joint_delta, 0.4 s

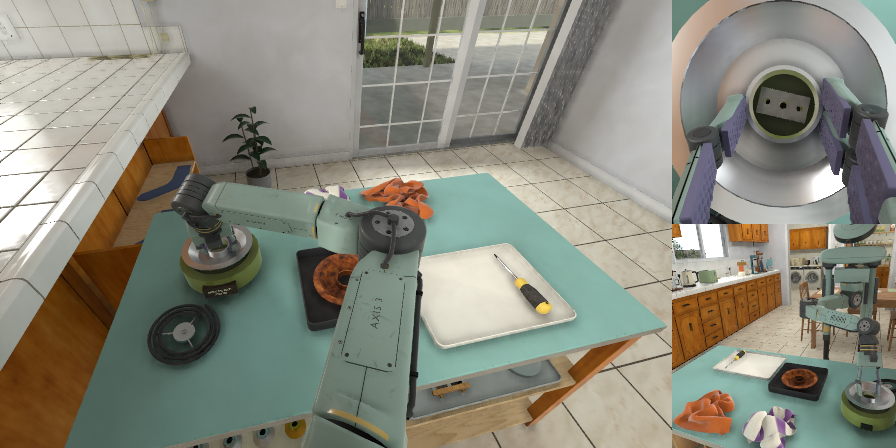R joints 45 91 -91 96 -111 71 52, 870 38 101, 46 2 -89, 6 -100 0, 53. Torso joints 608. Base. Head -22 40. Camera 235 -32 642, 71 -29 -64, -37 -93 0

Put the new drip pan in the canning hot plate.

R500493492500490493503491 B500500500
